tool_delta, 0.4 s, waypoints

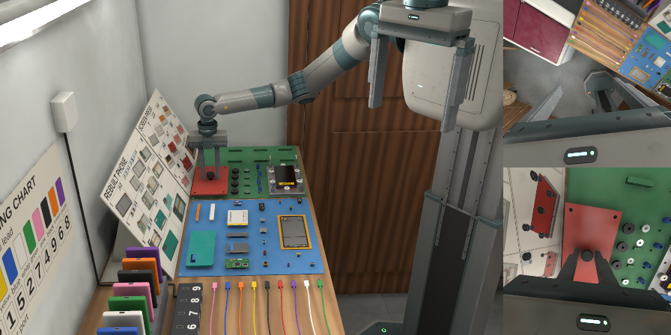R -159 809 1513, 0 100 0, 100 0 2, 39. L 253 281 736, 0 100 0, -62 0 79, 128. Base. Camera 843, -1 46 89, 100 2 0

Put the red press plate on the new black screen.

R500502484501500500461 L500500500500500500500 B500500500
